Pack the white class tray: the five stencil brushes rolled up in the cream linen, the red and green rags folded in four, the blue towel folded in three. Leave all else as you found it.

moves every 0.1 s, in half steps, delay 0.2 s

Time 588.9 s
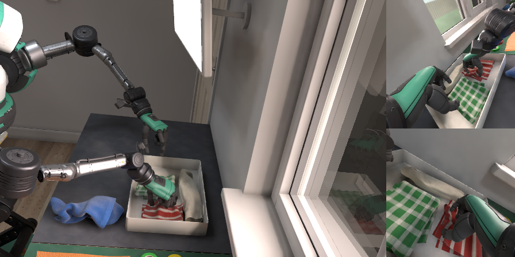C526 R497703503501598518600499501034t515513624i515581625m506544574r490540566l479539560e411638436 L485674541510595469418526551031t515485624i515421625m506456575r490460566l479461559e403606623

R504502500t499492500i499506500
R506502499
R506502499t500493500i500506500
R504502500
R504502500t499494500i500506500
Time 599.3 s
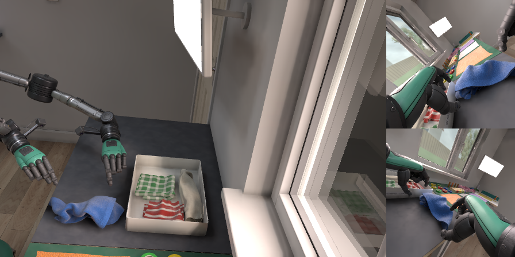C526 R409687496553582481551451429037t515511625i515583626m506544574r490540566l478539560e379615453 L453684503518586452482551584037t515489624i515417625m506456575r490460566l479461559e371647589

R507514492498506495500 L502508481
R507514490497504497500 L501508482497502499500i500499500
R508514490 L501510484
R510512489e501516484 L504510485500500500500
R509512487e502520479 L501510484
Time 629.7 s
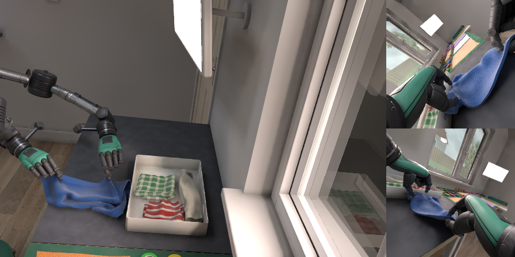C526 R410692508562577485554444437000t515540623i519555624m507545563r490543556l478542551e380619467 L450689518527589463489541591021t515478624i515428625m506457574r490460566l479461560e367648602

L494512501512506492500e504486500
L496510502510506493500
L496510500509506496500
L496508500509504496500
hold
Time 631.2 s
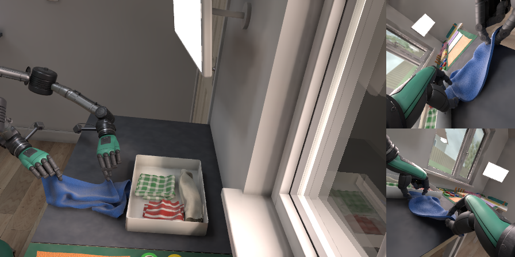C526 R410692508562577485554444437000t515540623i519555624m507545563r490543556l478542551e380619467 L449691521529590468494535594022t515479624i515427625m506457574r490460566l479461560e366646603

L502510514484494503500i500499500
L500512515482494504500t500502500i500498500
L500514515481496502500i500499500
L502514514481496502500t500502500i500498500
L501512511484496503500i500499500
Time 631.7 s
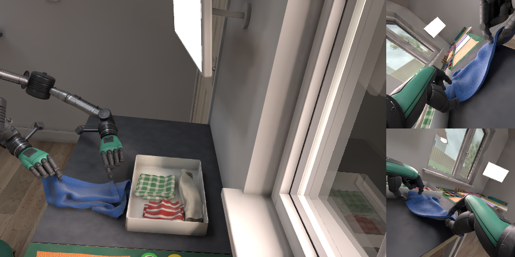C526 R410692508562577485554444437000t515540623i519555624m507545563r490543556l478542551e380619467 L450692525528586457488548587026t515481624i515425625m506457574r490460566l479461560e363652605

L500510509487498501500
L500506504491498500500
hold
L500498500500500500500
hold
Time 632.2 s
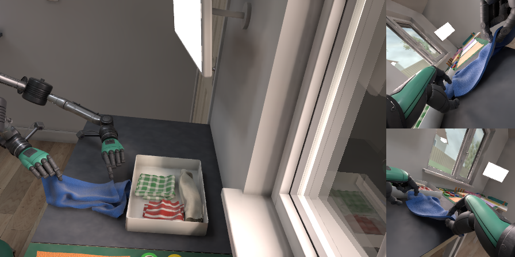C526 R410692508562577485554444437000t515540623i519555624m507545563r490543556l478542551e380619467 L450695528528580446485559579028t515483624i515423625m506457574r490460566l479461560e360659605

hold
L504502498497504499500
L507504497496506495500
L510508498495508494500
L510508498493508494500
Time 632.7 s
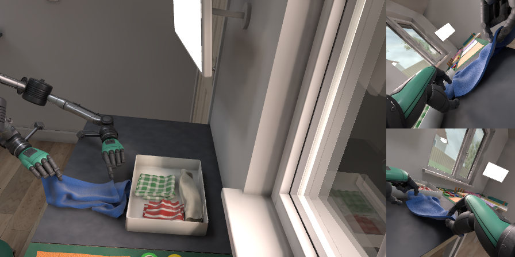C526 R410692508562577485554444437000t515540623i519555624m507545563r490543556l478542551e380619467 L451695528528579445486560579028t515483624i515423625m506457574r490460566l479461560e361659604

L507506497494506496500
L506504495497504497500
L503502492
L502502490
L500500487
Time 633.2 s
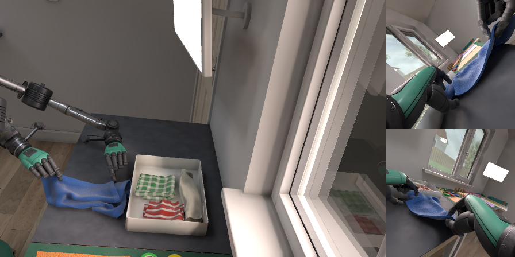C526 R410692508562577485554444437000t515540623i519555624m507545563r490543556l478542551e380619467 L453697527528575440493564577028t515483624i515423625m506457574r490460566l479461560e363660596

L500500487
L499500487
L499500487t500499500i500501500
L496500486
L495500489e502498504
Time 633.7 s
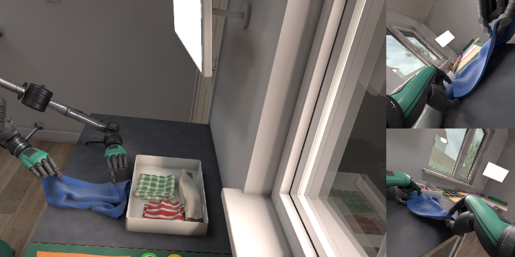C526 R410692508562577485554444437000t515540623i519555624m507545563r490543556l478542551e380619467 L453697523528575440494564577028t515483624i515423625m506457574r490460566l479461560e364660594

L491500491t500495500i500505500r500500499e500500509
L491500491t500498500i500502500e495504509
L490502493t500495499i500505499e494504507
L491500495t500501500i500499500
Lr500500501
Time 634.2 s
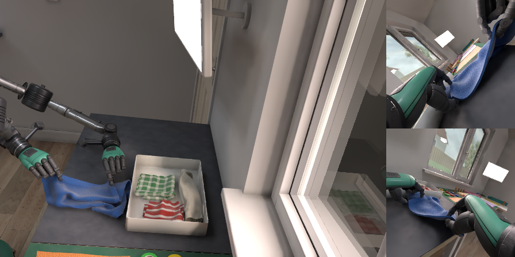C526 R410692508562577485554444437000t515540623i519555624m507545563r490543556l478542551e380619467 L452698520528575440494564577023t515480624i515427625m506457574r490460566l479461560e363661595

hold
hold
L497500499502502495500t500499500i500501500
L495500498506506489500t500499500
L493500499509508485500t500495499i500505499r500499499
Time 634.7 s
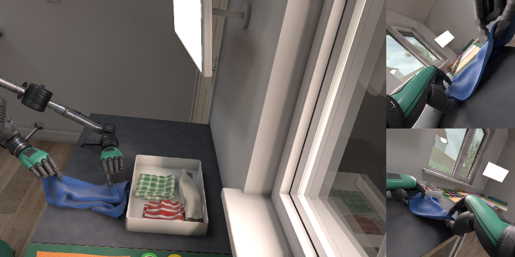C526 R410692508562577485554444437000t515540623i519555624m507545563r490543556l478542551e380619467 L451698520528575440494564577024t515480624i515426625m506457574r490460566l479461560e363661596

L493498499510508482500t500499500i500502500
L494500501509508481500t500496500i500504500
L492500502508510479500t500500501i500500501
L492502502507512477500t500496499i500504499
L493502499505512478500t500501500i500501500r500500501
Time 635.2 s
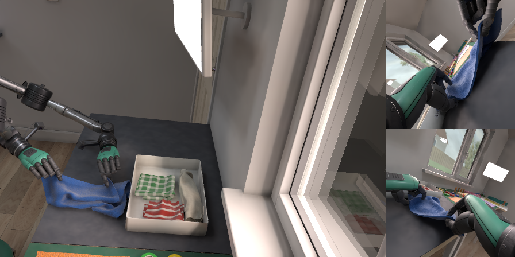C526 R410692508562577485554444437000t515540623i519555624m507545563r490543556l478542551e380619467 L450698519535575443507558581019t515477624i515429625m506457574r490459566l479461560e362661598

L493502499505510478500t500501500i499500500
L493500499503510479500
L494500501502510481500t500496499i500504499r500500499
L496500500502508486500t500499500i500501500r500501500
L497500499500504491500
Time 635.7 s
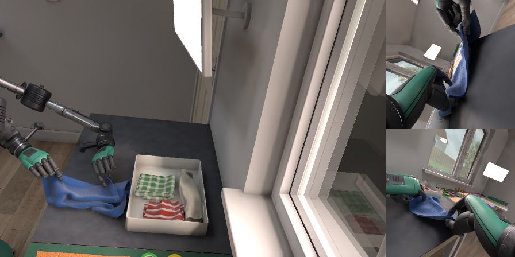C526 R410692508562577485554444437000t515540623i519555624m507545563r490543556l478542551e380619467 L448698520545569443527550582018t515477624i515430625m506457574r490459566l479461560e361663598

L497500499
Li500499500
Lr500499500
Lt500498500i500502500
L501500502t500497500i500504500e502494505
L500500504t501491498i501510498m500500498r500500497l500500498
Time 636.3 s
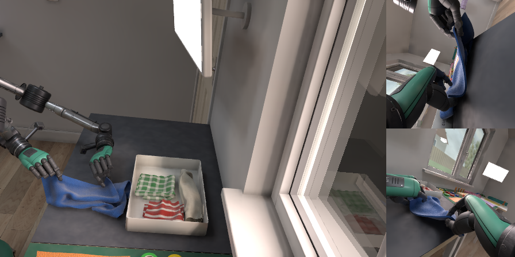C526 R410692508562577485554444437000t515540623i519555624m507545563r490543556l478542551e380619467 L447698520547566442534547581017t515476624i515431625m506457574r490460566l479461560e360664598

Lt500497500i500503500m500500501r500501500l501500500
L500498504t500497499i500504499m500500501r499500500
L501500506t499503501i499498501r500500501l500500501
L499500507t500499501i500502501
L498496505t500498501
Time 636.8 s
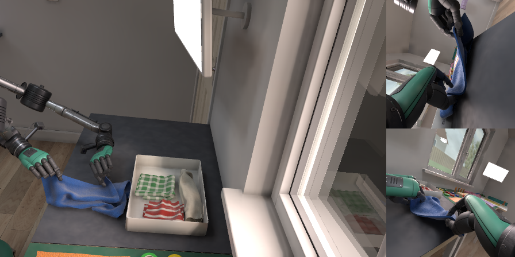C526 R410692508562577485554444437000t515540623i519555624m507545563r490543556l478542551e380619467 L448699520547566442534547581008t515470623i516437625m506457574r490460566l479461559e361663599

L498492505t500498500i500503499
L496490506t501490498i502511497m500500498r500500498l500500499
L495490504t500496500i500503500m500499500r500500501l501500500
L497494503t500497499i500502499r499500500
L501498506t500490497i501509497m500500498r500499498l500500498
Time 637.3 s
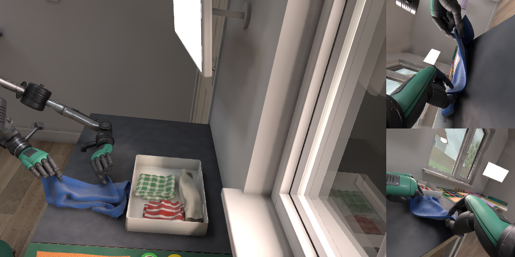C526 R410692508562577485554444437000t515540623i519555624m507545563r490543556l478542551e380619467 L447697522547566442534547581002t516467624i516442625m506457574r490460565l479461559e360663601

L501500506t501481493i503518492m500500497r500500497l500500497
L500502504t501482493i503518492m500500497r500500497
L500502504m500500497r500500497l501499498
Li502518492m500500497r500500497l501499498
Lt499482493i497517492m500500497r500500497l501499498
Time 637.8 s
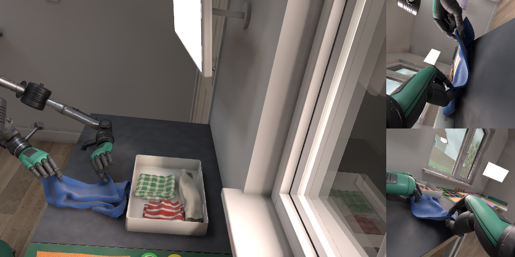C526 R410692508562577485554444437000t515540623i519555624m507545563r490543556l478542551e380619467 L447697523547566442534547581000t517461623i518446624m506456571r490460563l479461557e360662602

L500498500m500500497r500500497l500500498
Li501518492m500500497l500500498
Lt505482493i504519492m500500497r500499498l500500498
Lm500500497r500499498l500499498
Li504519491m500499498
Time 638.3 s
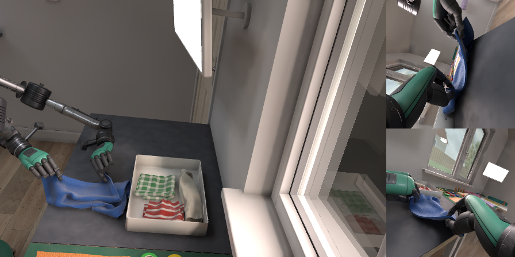C526 R410692508562577485554444437000t515540623i519555624m507545563r490543556l478542551e380619467 L447697524547566442534547581000t513461623i516446624m507456566r490460559l479460553e360662602

Lt505480492i504519491r499499499
Ll500499499
Lr500498499
R499494498 L502492499502498504500
R500488496501498502500 L504484498502494508500
R500486496503498503500 L504480498502492510500
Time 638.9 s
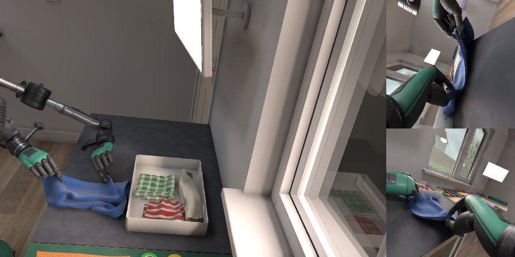C526 R410692508562577485554444437000t515540623i519555624m507545563r490543556l478542551e380619466 L447697524547567443533547582000t513461623i517447624m507455563r490457556l478458551e360662602

R500484496503498503500e500494476 L504478498502492510500
R500482496503496503500e499498474 L504474498503492512500
R502482495503496503500e498498472 L506474499503490512500
R502480495503498503500 L506474499501490513500
R499480494503498503500 L504470500501490513500
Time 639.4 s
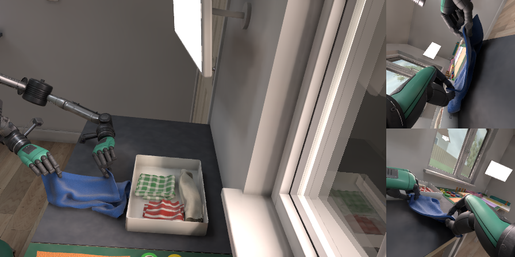C526 R410688507560579489557448437000t515540623i519555624m507545563r490543556l478542551e380617462 L448691524544573447522548585000t513461623i517447624m507455563r490457556l478458551e361659604

R499478494503496503500 L502470499502490514500
R501476493503496503500 L504466500502488514500t505480492
R503472492503496503500 L504464498501488513500
R503470492503494503500 L504462500501488513500e508466514
R503464492503494503500 L503458501502488514500
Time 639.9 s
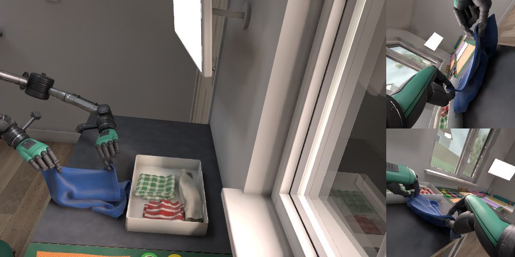C526 R410683505558581493560452437000t515540623i519555624m507545563r490543556l478542551e379613455 L449683524540579453507548587000t513461623i517447624m507455563r490457556l478458551e362653607

R505460491503494503500e487468466 L502454504504488514500i504519491
R505456491503494503500e484466465 L501450502505488515500
R507452490503492503500e481466463 L503448503503486516500
R508450488504492500500e476466458 L503444503503486516500e503474503
R508450488504492500500 L502446504503486516500e506454504
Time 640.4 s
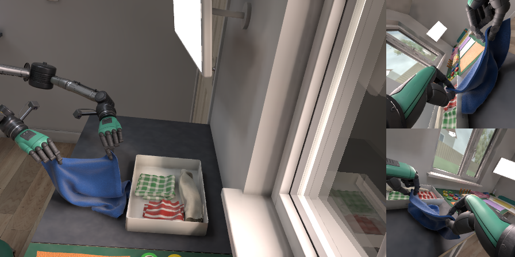C526 R411673503556583500565456439000t515540623i519555624m507545563r490543556l478542551e376606446 L450672524533585460490546588000t512461623i517447624m507455563r490457556l478458551e364643610

R508448490503490503500 L502446504503484516500
R508446490503490503500 L502444505503484516500
R508450488505492502500 L500450504501486517500
R509452487504492500500 L502448504500486515500
R509452487503490501500 L502448504499484516500
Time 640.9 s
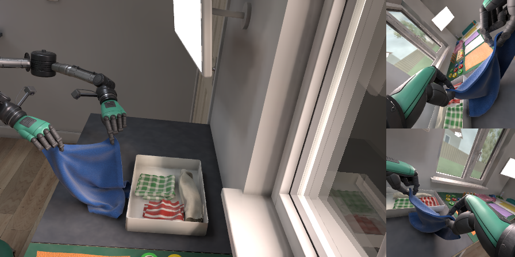C526 R413659501554584508571460443000t515540623i519555624m507545563r490543556l478542551e369598434 L450658526525591466471541587000t512461623i517448624m507455563r490457556l478458551e365631611

R508450488503490501500e466484458 L500450504499484516500
R508450490505490502500e465486461 L501450506498484514500e498462501
R510450489505490502500e465492461 L501450506496484515500e497462499
R511450486504490500500e467498460 L499450507496484515500
R511450486504490500500e467500462 L498452505496484515500
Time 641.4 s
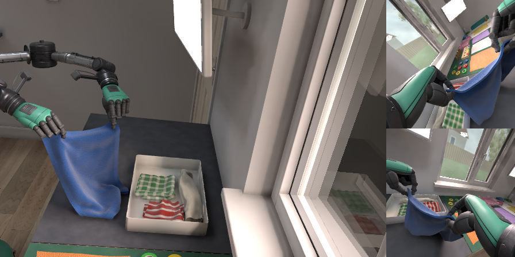C526 R416646498551584516577464448000t515540623i519555624m507545563r490543556l478542551e360594423 L450644527516593467453537580000t512461623i517448624m507455563r490457556l478458551e366621611

R509450487505488502500e467502467 L499450507495484513500
R512450488504488500500e468502468 L497450508495484513500
R512452488504488500500 L495454509493484514500
R510454489503488501500 L496456506492484512500
R513456490503488501500 L496456506493484510500
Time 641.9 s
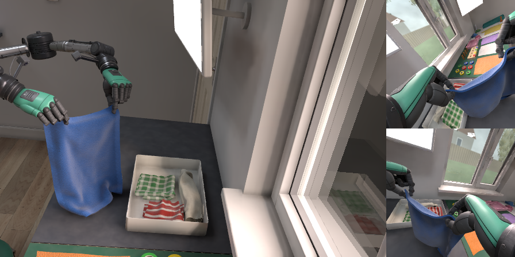C526 R419633495548584525583467455000t515540623i519555624m507545563r490543556l478542551e352594413 L449631529509593464437533570000t512461623i517448624m507455563r490457556l478458551e364613611

R513458490503488501500 L494458507493484510500
R513460490505488502500 L495462509492482510500
R513462490503488501500 L494462507492482510500
R516460491503486501500 L492462506493482508500
R516460491503484501500e484500490 L490462507493480508500e481470511
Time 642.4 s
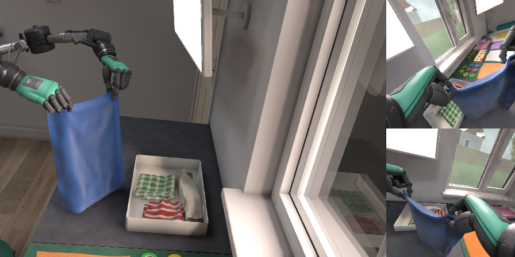C526 R423622493543584534588470463000t515540623i519555624m507545563r490543556l478542551e346596408 L448620530505591458423530556000t512461623i517448624m507455563r490457556l478458551e362607612

R516462491503484501500 L489462509492480506500
R514464492503486501500 L486462508492480506500
R515468493503486501500 L487468506492482506500
R515470493502486499500 L490470507494484505500
R513474494502488499500 L492474506494486505500
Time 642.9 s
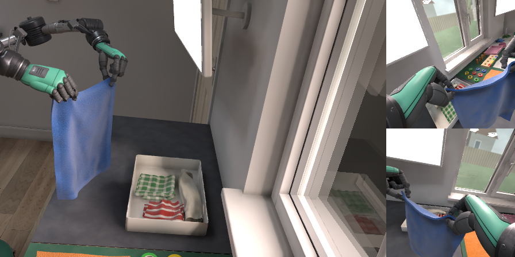C526 R427611491536583542593472477000t515540623i519555624m507545563r490543556l478542551e343597405 L445609532508587452412529537000t512461623i517448624m507455563r490457556l478458551e357600616

R509478496502492499500 L491478504495488502500
R505486498 L495488502496494502500
R502494499500498500500 L498494501498498501500
R500500500
hold
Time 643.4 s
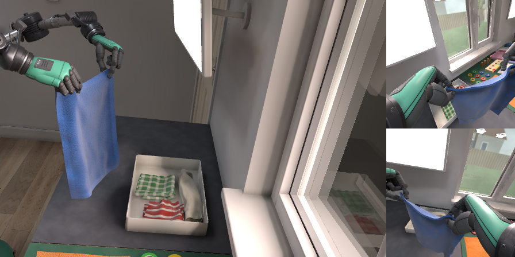C526 R429606490533583545594472482000t515540623i519555624m507545563r490543556l478542551e343598405 L443605533510585449408528529000t512461623i517448624m507455563r490457556l478458551e354597617

hold
hold
hold
hold
hold
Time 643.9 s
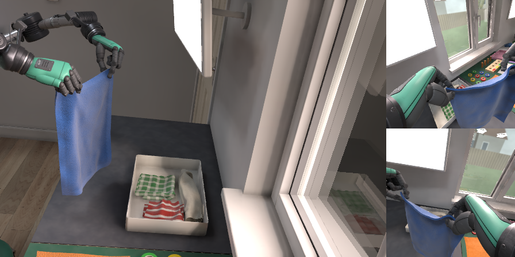C526 R429607490533583545594472483000t515540623i519555624m507545563r490543556l478542551e343598405 L443605533510586449408528529000t512461623i517448624m507455563r490457556l478458551e354597617

hold
hold
hold
hold
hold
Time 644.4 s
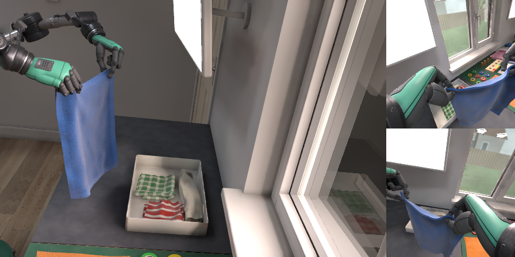C526 R429607490533583545594472483000t515540623i519555624m507545563r490543556l478542551e343598405 L443605533510586449408528529000t512461623i517448624m507455563r490457556l478458551e355597617

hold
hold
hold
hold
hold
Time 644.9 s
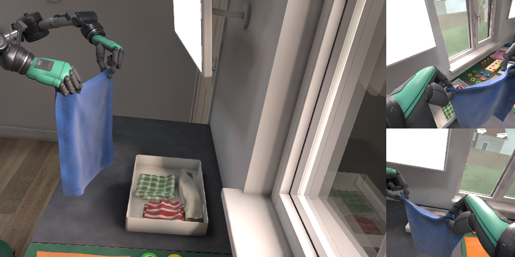C526 R429607490533583545594472483000t515540623i519555624m507545563r490543556l478542551e343598405 L443605533510586449408528529000t512461623i517448624m507455563r490457556l478458551e355597617

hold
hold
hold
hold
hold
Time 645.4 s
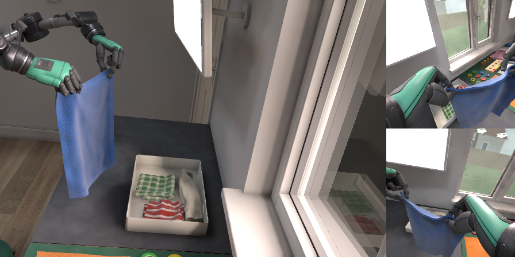C526 R429607490533583545594472483000t515540623i519555624m507545563r490543556l478542551e343598405 L443605533510586449408528529000t512461623i517448624m507455563r490457556l478458551e355597617

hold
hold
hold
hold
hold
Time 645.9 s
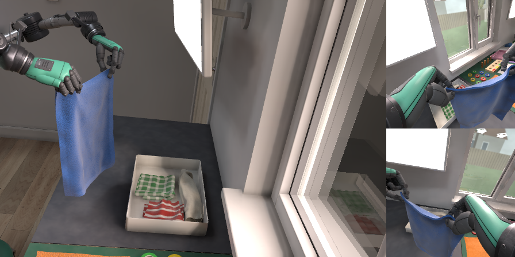C526 R429607490533583545594472483000t515540623i519555624m507545563r490543556l478542551e343598405 L443605533510586449408528529000t512461623i517448624m507455563r490457556l478458551e355597617

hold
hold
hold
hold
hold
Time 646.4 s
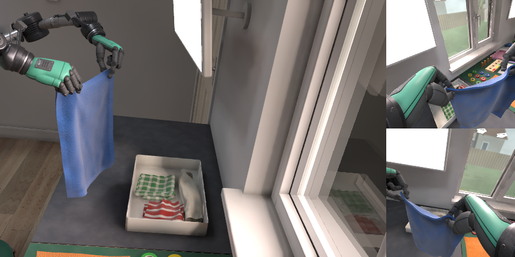C526 R429607490533583545594472483000t515540623i519555624m507545563r490543556l478542551e343598405 L443605533510586449408528529000t512461623i517448624m507455563r490457556l478458551e355597617

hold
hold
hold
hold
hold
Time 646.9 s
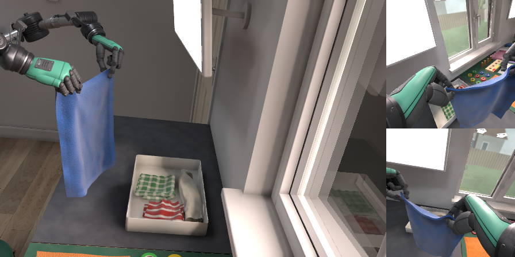C526 R429607490533583545594472483000t515540623i519555624m507545563r490543556l478542551e343598405 L443605533510586449408528529000t512461623i517448624m507455563r490457556l478458551e355597617

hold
L498498501
R502496504499492503500 L496496506500496500500
R506494508497486503500 L493492510501492502500
R509490509496482502500 L492490512499490503500
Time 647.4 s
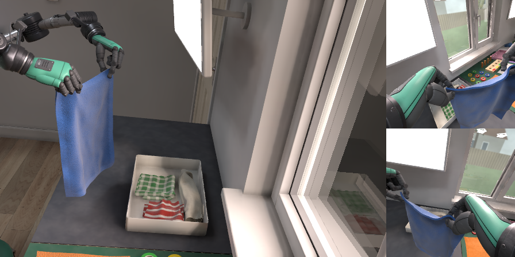C526 R429607490532583545595472484000t515540623i519555624m507545563r490543556l478542551e343598405 L443605533510586449408528528000t512461623i517448624m507455563r490457556l478458551e354597617

R511488510496478502500 L491490515499490503500
R512488512496476502500 L490488518499488503500
R512488512496474502500 L490488518499488503500
R513488514496474502500 L489488518499488503500e482484508
R515486513496474502500 L489488518500488504500
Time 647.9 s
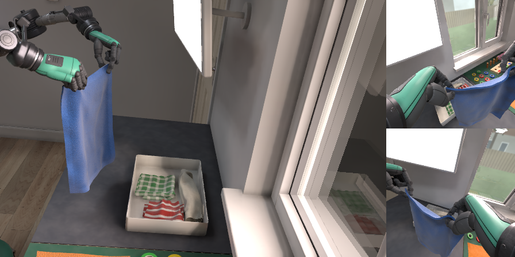C526 R432604493521585548597474504000t515540623i519555624m507545563r490543556l478542551e345598407 L441602537514585450405526519000t511461623i517448624m507455563r490457556l478458551e351595619

R513486514496474502500 L489486518499486503500
R513488514495474502500 L489486518499486503500
R513488514495474502500e525492526 L489486518499488503500
R513490514496474502500 L490488518497488503500
R512488512497476499500 L492490517497488503500
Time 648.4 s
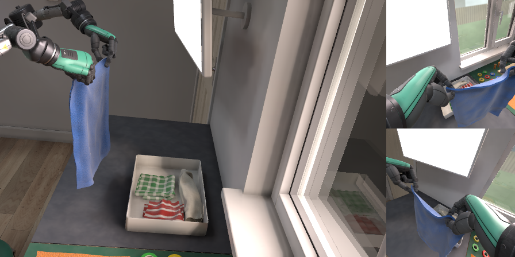C526 R435601498505588547592478531000t515540623i519555624m507545563r490543556l478542551e353597413 L438599543518585450403523505000t511461623i517448624m507455563r490457556l478458551e346592622

R511490510497480499500 L491490515499490503500
R509492509496482502500 L492490512501492502500
R506494508498484501500 L493490510501492502500
hold
R500498500
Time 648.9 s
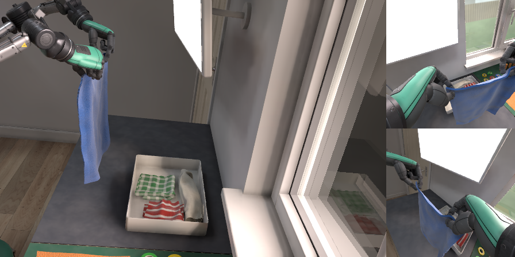C526 R437598501496589545585479548000t515540623i519555624m507545563r490543556l478542551e358597418 L437597546520585451402521497000t511461623i517448624m507455563r490457556l478458551e343591623

R500498500500500500500
hold
hold
hold
hold
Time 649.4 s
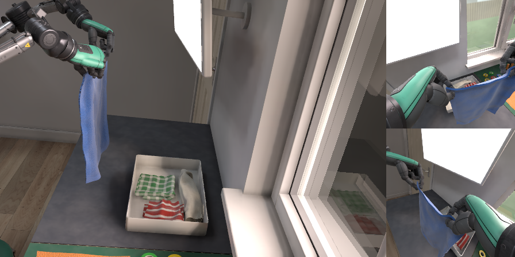C526 R438598501496589545584479550000t515540623i519555624m507545563r490543556l478542551e360598420 L436596547521585451402521495000t511461623i517448624m507455563r490457556l478458551e343590623

hold
hold
hold
hold
hold
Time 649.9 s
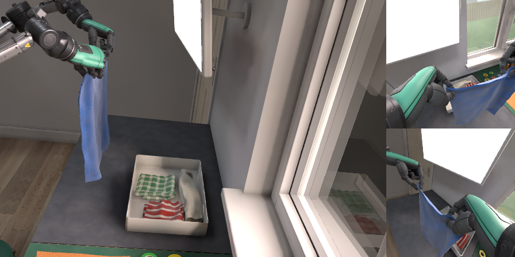C526 R438598501496589545584479550000t515540623i519555624m507545563r490543556l478542551e360598420 L436596547521585451402521495000t511461623i517448624m507455563r490457556l478458551e343590623

hold
hold
hold
hold
hold
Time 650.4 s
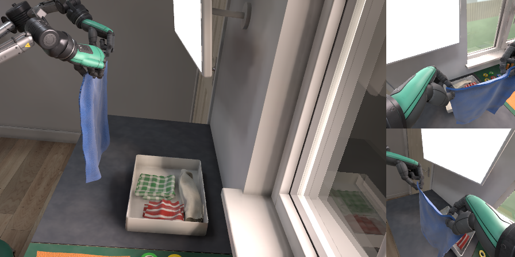C526 R438598501496589545584479550000t515540623i519555624m507545563r490543556l478542551e360598420 L436596546520585451402521495000t511461623i517448624m507455563r490457556l478458551e343590623

hold
hold
hold
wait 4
B504499500
B510498500
